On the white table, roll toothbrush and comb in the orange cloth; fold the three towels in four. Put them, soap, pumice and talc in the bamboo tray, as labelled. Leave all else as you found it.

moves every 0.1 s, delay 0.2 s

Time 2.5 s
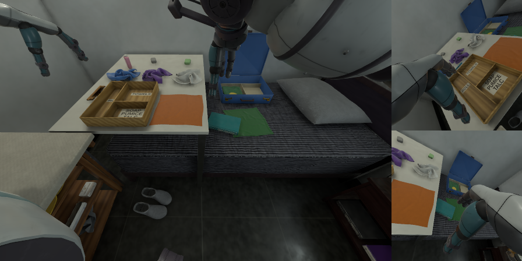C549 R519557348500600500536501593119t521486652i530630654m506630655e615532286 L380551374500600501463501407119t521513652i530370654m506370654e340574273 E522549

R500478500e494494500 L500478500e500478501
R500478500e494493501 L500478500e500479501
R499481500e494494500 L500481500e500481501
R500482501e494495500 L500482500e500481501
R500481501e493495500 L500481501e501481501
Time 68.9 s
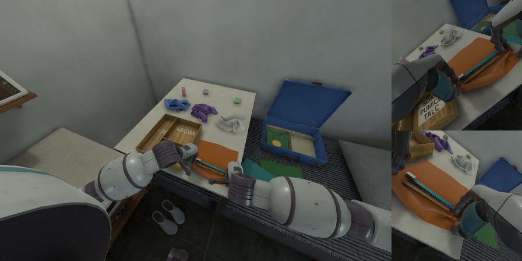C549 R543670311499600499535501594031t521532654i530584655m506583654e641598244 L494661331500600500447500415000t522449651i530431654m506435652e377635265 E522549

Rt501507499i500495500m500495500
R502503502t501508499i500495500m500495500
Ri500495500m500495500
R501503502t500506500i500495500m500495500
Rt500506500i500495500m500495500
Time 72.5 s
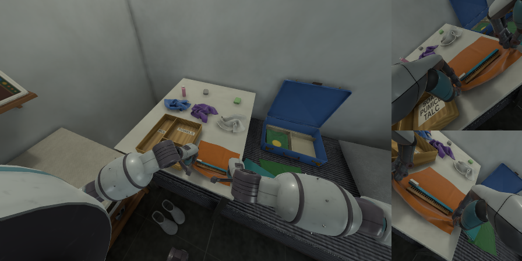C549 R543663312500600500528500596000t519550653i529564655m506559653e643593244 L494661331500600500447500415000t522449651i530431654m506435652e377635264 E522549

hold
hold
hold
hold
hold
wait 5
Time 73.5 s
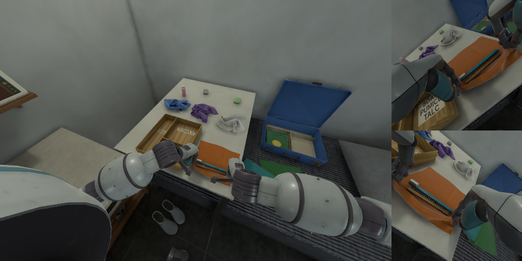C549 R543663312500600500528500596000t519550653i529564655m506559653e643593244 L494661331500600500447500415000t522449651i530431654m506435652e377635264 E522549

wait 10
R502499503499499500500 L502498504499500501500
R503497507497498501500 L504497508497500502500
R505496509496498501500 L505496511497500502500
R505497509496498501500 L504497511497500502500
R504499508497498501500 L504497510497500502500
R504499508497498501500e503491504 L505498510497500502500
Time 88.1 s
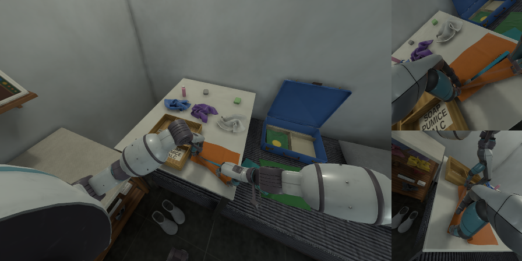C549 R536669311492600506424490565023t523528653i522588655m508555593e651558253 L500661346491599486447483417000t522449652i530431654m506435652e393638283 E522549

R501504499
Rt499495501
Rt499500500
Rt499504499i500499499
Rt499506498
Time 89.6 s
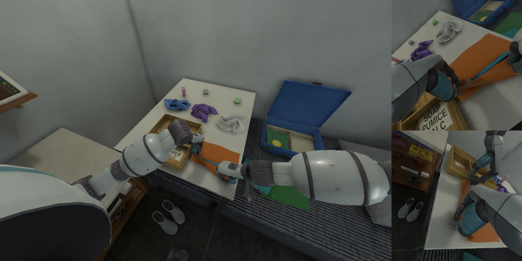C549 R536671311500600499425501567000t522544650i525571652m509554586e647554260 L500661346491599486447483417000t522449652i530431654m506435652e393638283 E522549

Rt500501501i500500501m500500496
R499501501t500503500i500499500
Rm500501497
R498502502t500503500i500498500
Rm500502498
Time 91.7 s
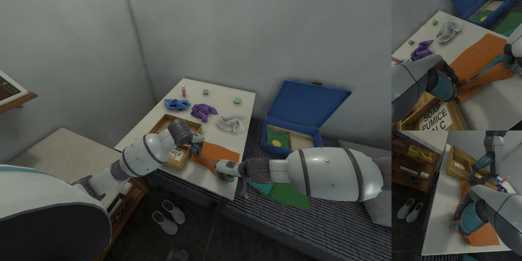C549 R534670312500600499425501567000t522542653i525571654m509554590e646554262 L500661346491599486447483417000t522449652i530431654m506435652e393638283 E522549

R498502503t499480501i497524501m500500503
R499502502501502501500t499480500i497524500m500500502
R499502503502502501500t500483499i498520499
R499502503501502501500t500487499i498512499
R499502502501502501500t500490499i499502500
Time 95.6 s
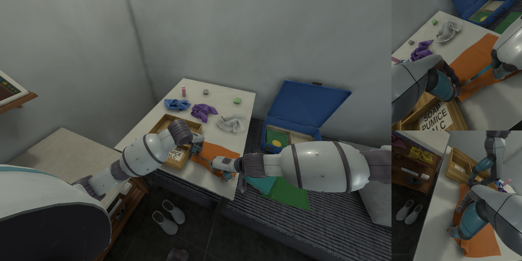C549 R530670317500600500423500564027t522526654i522592655m508554593e642554267 L500661346491599486447483417000t522449652i530431654m506435652e393638283 E522549

R500505499t501516496i503479495m500499496
Rt502522493i504473492
R500504500i503480494m500500496
Rt501511497i502489497m500500496
R499500501500500499500t500506499i501495499m500500496
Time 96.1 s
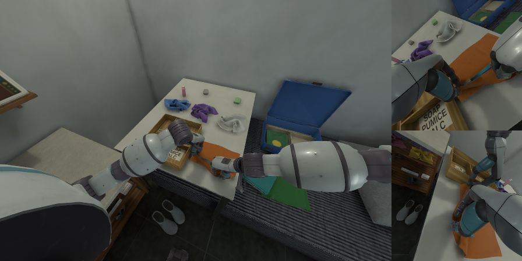C549 R530671317500600499423500564000t523545650i525571651m509554590e642554268 L500661345491599485447483417000t522449652i530431654m506435652e393638283 E522549

Rt500504500i500497500m500500496
Rt500501501i500500501m500500496
Rt499498502i499503502m500500496
Rt499496502i499504502m500500496
Rt499496502i499504502m500501497
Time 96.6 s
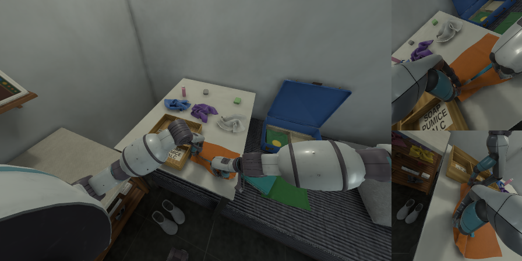C549 R530671317501600499423501564000t523550650i526566651m509554583e641554269 L500661346491599486447483417000t522449652i530431654m506435652e393638283 E522549

Rt500496501i499504502m500501500
Rt500495501i499505502m500501502
Rt500496501m500500504
Rt500496501m500500505
Ri499505502m500499505
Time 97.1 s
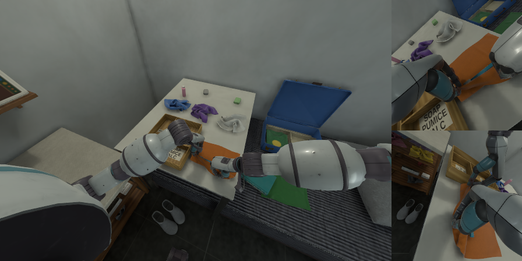C549 R530671317501600499423501564000t522546651i525567652m509555581e641553269 L500661346491599486447483417000t522449652i530431654m506435652e393638283 E522549

Rt500500501i500502501m500500504
R500503500t500506498i500496499m500500501
Rt501513496i501491497m500500497
Rt501514495i502489496
Rt501510497m500500496
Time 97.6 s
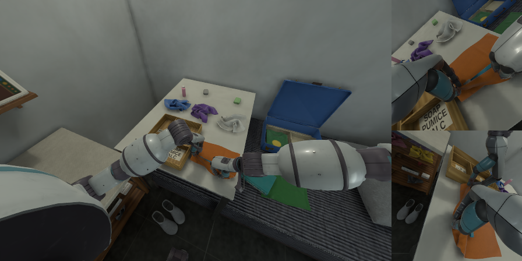C549 R530671317501600499423502564000t522545652i525568653m509554587e641553269 L500661346491599486447483417000t522449652i530431654m506435652e393638283 E522549

Rm500500496
hold
Rm500501497
Rt501509497
R501501499m500501498
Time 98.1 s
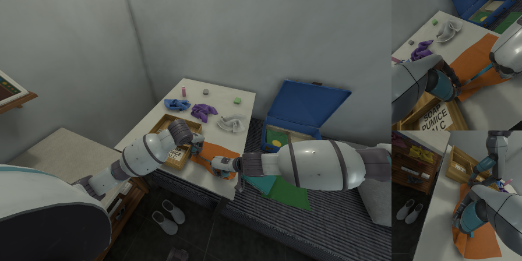C549 R530671317501600499423501564000t522550651i526565652m509554581e641554269 L500661346491599486447483417000t522449652i530431654m506435652e393638283 E522549

R502497499e499493502
R502494500
R501492501t501510497 L500500500
R502492500
R502492500i501491497
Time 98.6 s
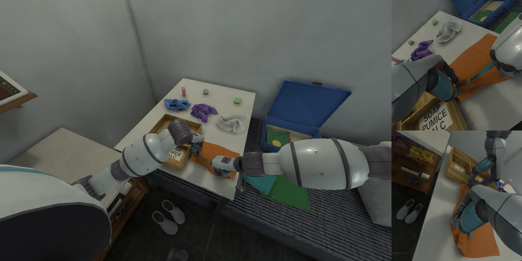C549 R530669317501600499423501564000t522550651i526565652m509556578e641551269 L500661346491599486447483417000t522449652i530431654m506435652e393638283 E522549

R502492501t500494503i499508503m500499511
R502492501t500498502i499504502m500499515
R502491501t500500502i500501502
R502492500t500504501
R502493500t500504500i500496500m500500501
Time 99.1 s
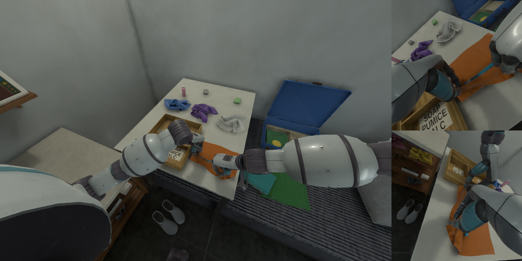C549 R531665317501600499423501564000t521548653i524570655m509554590e642547269 L500661346491599486447483417000t522449652i530431654m506435652e393638283 E522549

hold
Rt501510497i501490497m500500497
Rt501505498i501494498m500499496
R500496500500499500500i501495499m500499496
R500488500501496501500m500500496
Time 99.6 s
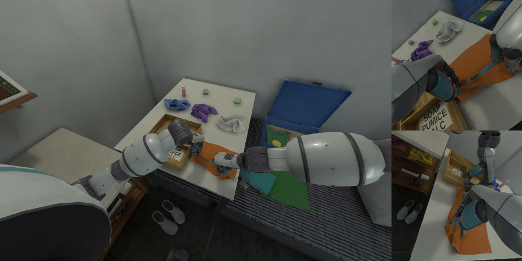C549 R532662317501600499423502564000t521551653i525567655m509554591e642544268 L500661345491599485447483417000t522449652i530431654m506435652e393638283 E522549

R500486501501494501500i501496499m500500496
R500492501t500504499
Rm500500498
Ri500497499
hold
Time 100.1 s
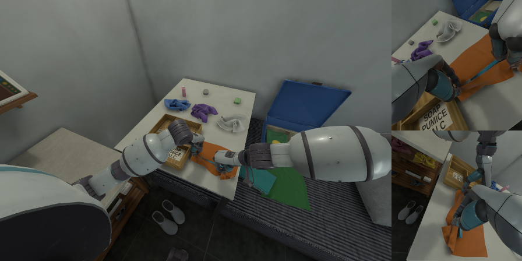C549 R532658318500600500419500559000t521550653i525566655m509554586e642538269 L500661345491599485447483417000t522449652i530431654m506435652e393638283 E522549

Rt500502499i500500499m500500501
Rt500490502i500512503m499499512
Rt500473504i499530504m498508539
Rt500448501i502555499m497539561
Rt502455499i504545497m497567554
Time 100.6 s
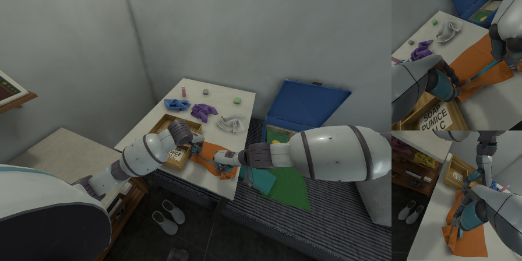C549 R532658318500600500419500559006t521541655i524580658m508553601e641538269 L500661346491599486447483417000t522449652i530431654m506435652e393638283 E522549

Rt501467496i506527496m499560529
Rt500480496i504515496
Rm501518500
hold
Rm500507500
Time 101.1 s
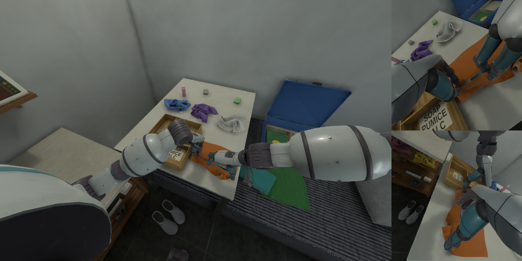C549 R532658318500600500419500559117t521488652i530628654m506623655e641538269 L500661346491599486447483417000t522449652i530431654m506435652e393638283 E522549

hold
Rm500501500
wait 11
R500501499502507501500t500507501i500494501m500498499
R500502498503514501500t500511501i500490501m500494499
R501503497504517502500t500513501i500488501m500491500
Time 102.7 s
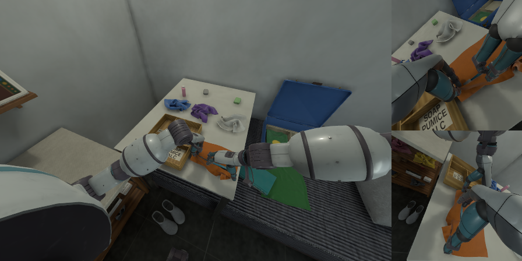C549 R532658318500600500420500560119t521487652i530630653m506630655e642538269 L500661345491599486447483417000t522449652i530431654m506435652e393638283 E522549

R501500499505517502500t500512500i500489500m500490500
R501502499504518502500t500511500i500490500m500490500e508541476
R500502499504518502500t500511500i500490500m500489500
R499502498505517501500t500511500i500490500m500489500
R500502498505517501500t500511500i500489500m500489500
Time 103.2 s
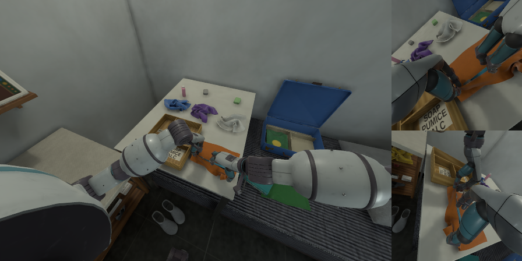C549 R532659317497600507445493583085t521507653i530610655m506614654e649564254 L500661346491599486447483417000t522449652i530431654m506435652e393638283 E522549

R500502498505518502500t500511500i500489500m500489500e496531490
R499502498505518502500t500510500i500489500m500489500
R498502499505517501500t500509500i500489500m500489500
R499501499504517501500t500508500i500489500m500489500
R499502499504516501500t500508500i500489500m500489500
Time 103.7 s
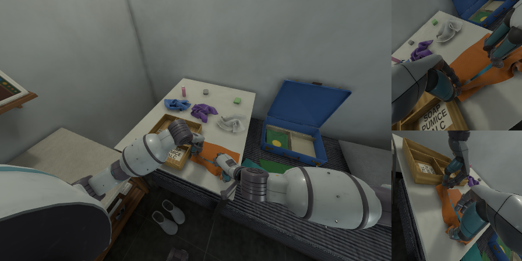C549 R531660317497599514471486595054t521522653i530595655m506599654e648577249 L500661346491599485447483417000t522449652i530431654m506435652e393638283 E522549

R499503499504514501500t500508500i500495500m500489500e490523501
R499505499503512501500t500502500i500496500m500495500
R499505499503509500500t500502500m500496500
R499507499502506500500i500498500m500499500
R500509499t501509498i500493498m500497499
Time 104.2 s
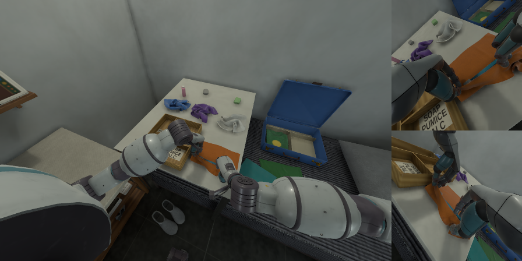C549 R531661316499598519497481598032t521531653i530583655m506584654e643589248 L500661345491599486447483417000t522449652i530431654m506435652e393638283 E522549

R500509500500501500500t500502500i500501500m500499500
R500509500t500504500i500498500m500499500
R500509500t500508498i500496499m500497499e497502501
R500509500t500498500i500502500m500500501e498501501
Rm500501501
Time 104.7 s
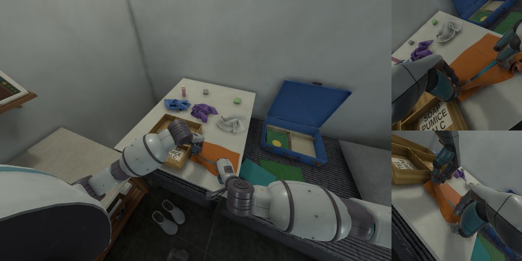C549 R531666316500598520501480598022t522538652i530578654m506581654e641594248 L500661345491599485447483417000t522449652i530431654m506435652e393638283 E522549

R500502500
hold
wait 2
Rt500503501i500498501m500496500
R500501501499500500500t500504501i500496501m500494500
R500501501498500500500t500504500i500495500
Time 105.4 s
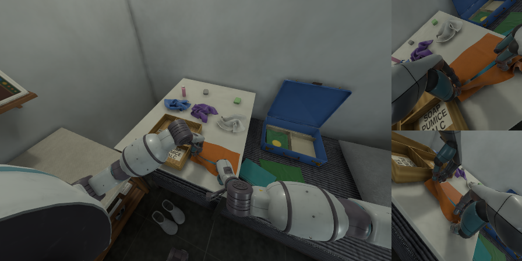C549 R531668316500598521501479598028t522534653i530582655m506582655e641595248 L500661345491599485447483417000t522449652i530431654m506435652e393638283 E522549

R500501501498500500500t500506500i500493500m500494500
R500501501498500500500t500505500i500493500m500494500
R501501501498500500500t500504500i500494500m500494500
R501501501498500500500t500505500i500493500m500494500
R500501501498500500500t499505500i500493500m500494500
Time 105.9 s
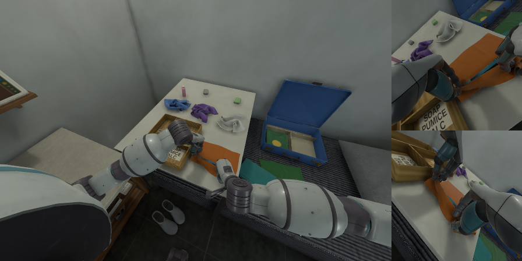C549 R531668317500599517501483598011t522541653i530573655m506572655e641594249 L500661345491599486447483417000t522449652i530431654m506435652e393638283 E522549

R500501501498500500500t499505500i500493500m500494500
R500500501498500500500t500505500i500492499m500494499
Rt500506500m500494500
R500500500t500506500
Rt500507499i500497499m500497499
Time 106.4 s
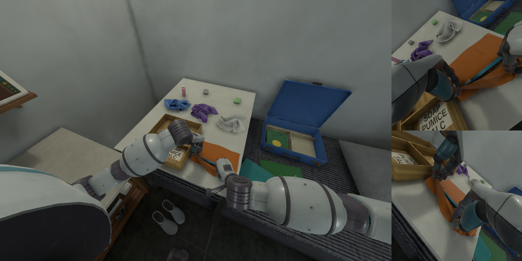C549 R531669317500599514501486599000t521547654i530564655m506563655e641593250 L500661345491599486447483417000t522449652i530431654m506435652e393638283 E522549

Ri500496498m500497498
Rt501512496i499491497m500495497
Rt502518493i499487495m500493496
Rt503520492i499486495m501492496
hold
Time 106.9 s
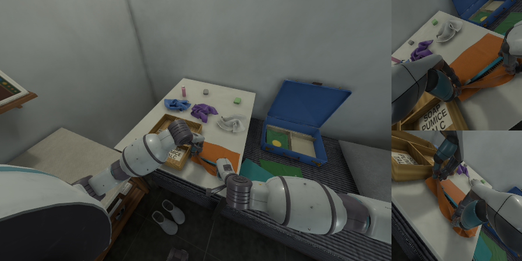C549 R531669317500599514501486599000t521550654i530562655m506562655e641593250 L500661345491599485447483417000t522449652i530431654m506435652e393638283 E522549

Rt503520493
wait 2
R502496501499500500500
R503492502498500500500
R504489502497500500500
R504490502497500500500
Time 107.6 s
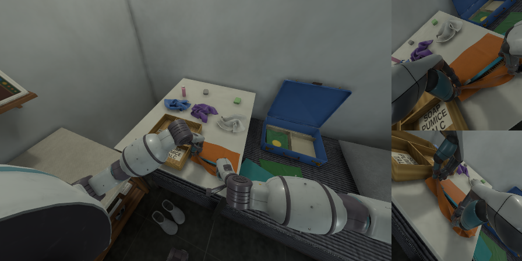C549 R532668317500599514500486599000t521550654i531560654m506561655e641593250 L500661345491599485447483417000t522449652i530431654m506435652e393638283 E522549

R504490502497500500500e503488505
R504490502497500500500
R505490503496500500500
R506491503496500500500
R507492503497500500500
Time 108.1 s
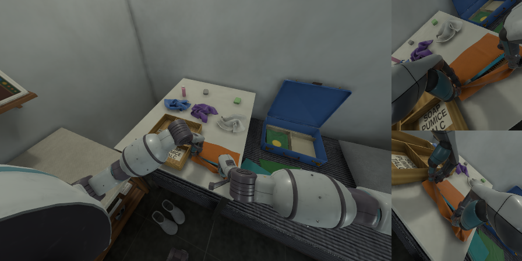C549 R534663318500600509500491600000t521550654i531560654m506561655e643587251 L500661345491599485447483417000t522449652i530431654m506435652e393638283 E522549

R507493503496500500500
R508492504496501500500
R507492504497501500500
R504495502498500500500
hold
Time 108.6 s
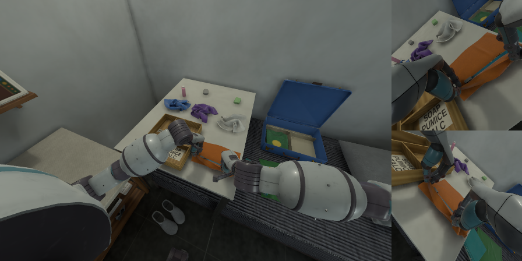C549 R538658320500600501501499600000t521550654i531560654m506561655e645581252 L500661345491599486447483417000t522449652i530431654m506435652e393638283 E522549

hold
hold
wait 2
R503499505497500500500 L500497500
R505496509495500500500e499487509 L500494500
R505494511494500500500 L500493501
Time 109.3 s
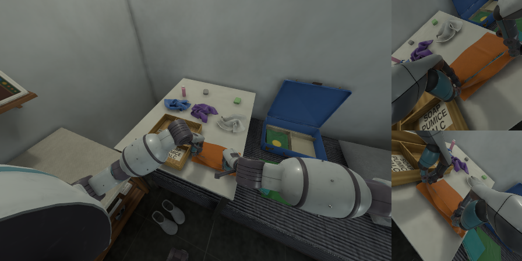C549 R538657320500600500501500600000t521550654i531560654m506561655e645580252 L500661345491599485447483417000t522449652i530431654m506435652e393638283 E522549

R504495510493500500500 L499495501
R505496510493500500500 L500496501
R505497510494500500500 L501496502499500500500
R505499510495500500500 L502498503499500501500
R504502510495500500500 L502500504498500501500
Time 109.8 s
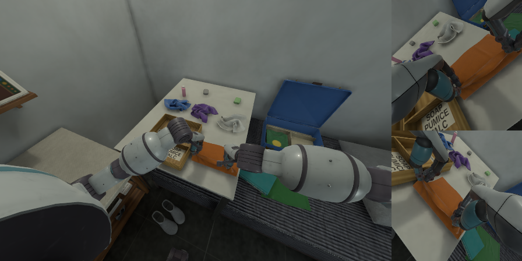C549 R541655324500599489501511599000t521550654i531560654m506561655e645574256 L500659346491599486447483417000t522449652i530431654m506435652e393637284 E522549

R505503511496500500500 L502502505498500501500
R504504511496500500500 L502502506498500501500
R504505510497500500500 L503503506498500502500
R504505509497500500500e497496506 L503503507498500502500
R504506509497500500500e497496506 L503504506498500501500
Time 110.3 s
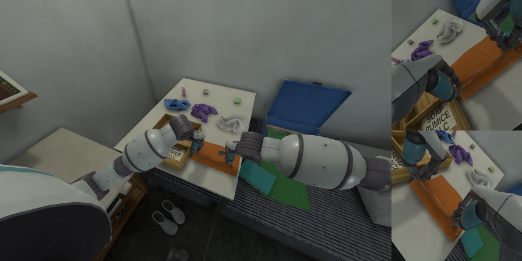C549 R543657330500598480501520598000t521550654i531560654m506561655e643572260 L501659348489598482448479417000t522449652i530431654m506435652e397637288 E522549

R504507509497500500500 L502505506498500501500
R503509507496500500500 L502506505498500501500
R504508508497500500500 L502506506498500502500
R503508507497500501500 L503506505498500502500
R503509507 L503507505498500501500
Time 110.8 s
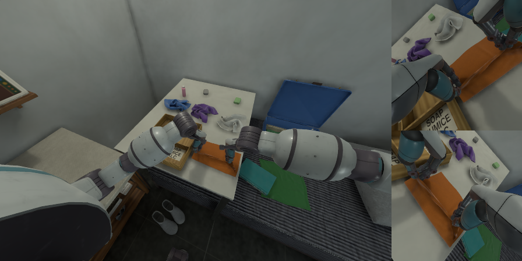C549 R545660334500596474501526596000t521550654i531560654m506561655e641572263 L502661351487597478448474418000t522449652i530431654m506435652e400637290 E522549

R503510507498500500500 L502507504498500501500
R503509506498500499500 L501506504498500501500
R501505504 L501504503
R501502501499500500500
hold
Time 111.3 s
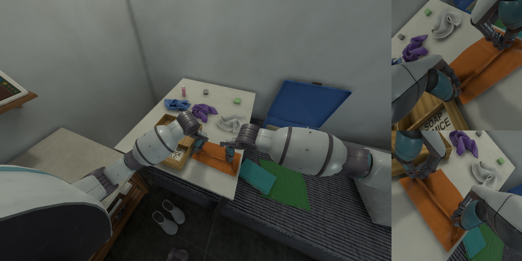C549 R547665338500595470501530595000t521550654i531560654m506561655e639574265 L503665353484595474449470419000t522449652i530431654m506435652e403638292 E522549

hold
hold
hold
hold
hold
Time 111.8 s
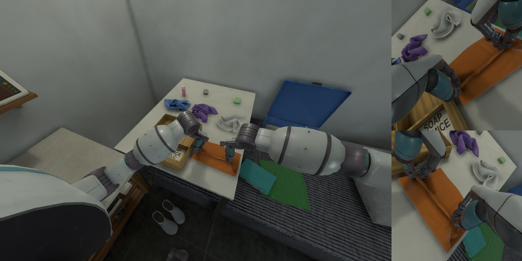C549 R547665338500595469501531595000t521550654i531560654m506561655e639574265 L503665354484595474449470419000t522449652i530431654m506435652e403638292 E522549

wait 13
R499502500 L500501500
R499504499 L500503500
R500506499 L500504500
R500506499 L500503500
R500506499 L500503501
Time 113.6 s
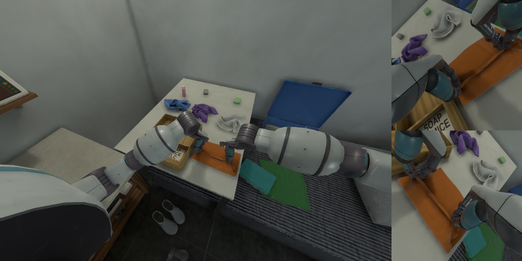C549 R546666338500595469501531595000t521550654i531560654m506561655e639574265 L503665354484595474449470419000t522449652i530431654m506435652e403638292 E522549

R499505499e500500501 L499503501
R499503499 L499502500
R500501500
hold
hold
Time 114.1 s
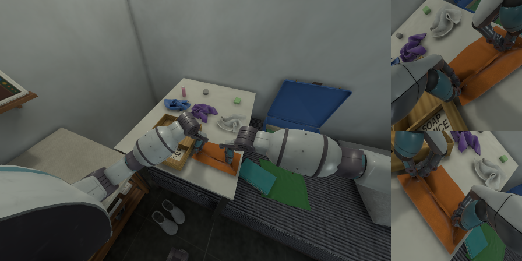C549 R546668337500595469501531595000t521550654i531560654m506561655e639575265 L503667353484595474449470419000t522449652i530431654m506435652e403638291 E522549

hold
hold
hold
R500500501 L500500501
R500500502t502514495i499494498m500498498 L501500502t501493497i500507497m500499500
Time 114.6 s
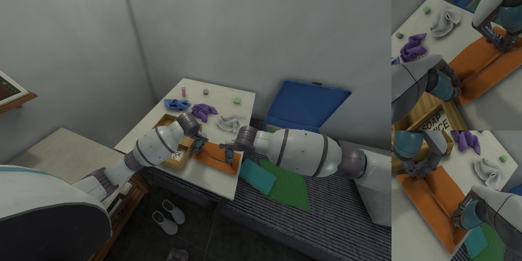C549 R546668337500595469501531595000t521550654i531560654m506561655e639575265 L503667353484595474449470419000t522449652i530431654m506435652e403638291 E522549

R500500503t501501498i499506501m499507499 L501500502t500503500i500500499m500493501
Rt501492499i499514501m499514500 L501500502t500510501i500494500m500490502
R500499502t501489500i500514500m500514500 L501500502t500512502i500492501m500491502
R500499502i500512499 L501500502
R500499503t500496501m500503500 L501500502t500504501i500497501
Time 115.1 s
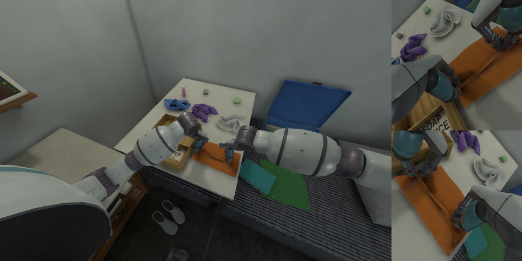C549 R546668338500595469501531595000t520548653i530565655m506568654e638575266 L503667354484595474449470419001t522452652i530430653m506429653e403638292 E522549

R500500503t500499500 L501500502
hold
hold
hold
R500495500503501500500t500498500i500501500m500502500 L501495501502500499500t500501500m500498500
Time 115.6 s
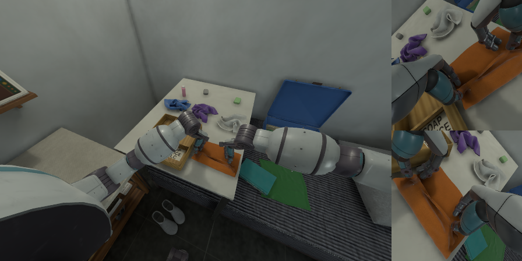C549 R546668339500595469500531595017t521540653i530576655m505576654e638575266 L504667355484595474449470419016t522461653i530423655m506424654e404638292 E522549

R501490501505502500500t500495500i500505500m500505500 L502490502504500498500t500504500i500496500m500495500
R502488502506502500500t500494500i500507500m500507500 L502488502505500497500t500507500i500494500m500493500
R503490502506502500500t500495500 L502490503505500497500
R504491503507503499500 L503491505506501496500
R507491504508505499500e506498492 L506491507507501495500t500501500
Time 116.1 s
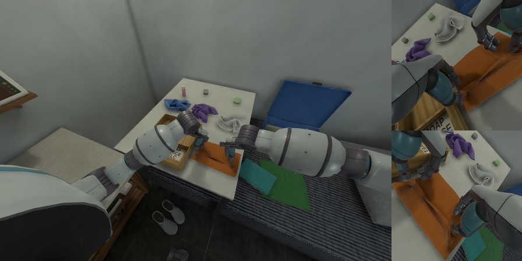C549 R547664340499597477503523597029t521534653i530583654m505583654e640574264 L505662357488597481448477418028t522466653i530418655m506418654e403638292 E522549

R509492505509506499500 L507492509508501495500
R512492506511506499500 L509492511509501494500
R513494505511507499500 L510494512509502494500
R512494505510507499500 L509494512508502494500
R508496504507504499500 L505496507505501496500
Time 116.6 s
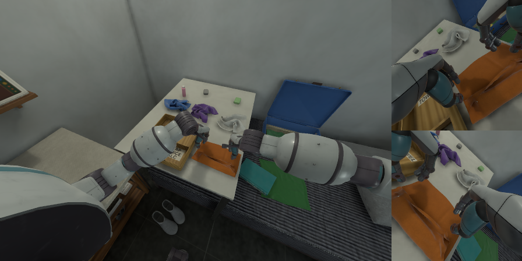C549 R552660344499600492513508599030t521533653i530584655m505584655e643575259 L509659362496600494445493417030t521467653i530417655m506417655e401638290 E522549

L501499503
hold
L500500500501500500500
hold
hold
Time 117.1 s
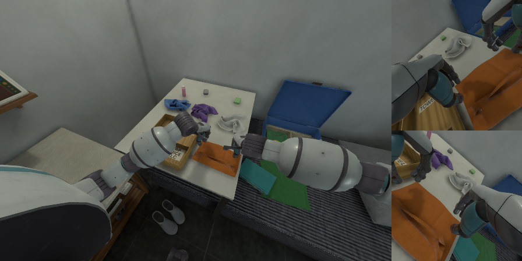C549 R554659345500600500518500598030t521533653i530584655m505584655e644577256 L511657365500600500444500417030t521467653i530417655m506417655e401638289 E522549

R501499502500493500500t500498500i500501500m500501500 L502500502500507500500t500501500i500499500m500499500
R502499503500486499500t500495500i500505500m500505500e506487497 L504500503500515500500t500504500i500495500m500496500
R503499504500483500500t500492500i500507500m500507500 L504499504500518500500t500508500i500492500m500492500
R503499504499483500500 L503499503499518499500
R503499503499483500500 L504499503499518499500
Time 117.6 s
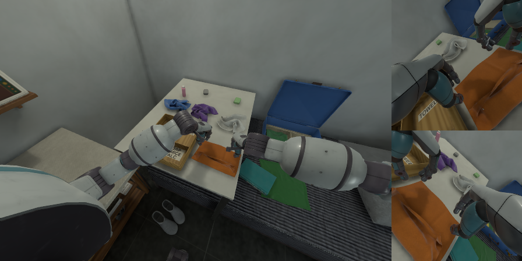C549 R555658346501600500501500600039t521529653i530588655m505588655e646573255 L512657365500600501430500428038t521471653i530413655m506413655e398635293 E522549

R503498504500482501500 L504499503500519499500
R502499503500482501500e505482499 L504499503500519500500
R503499503500482501500 L504499503499518500500
R503499504500483500500 L504499503499518499500
R503499504499483500500 L504500503499518499500
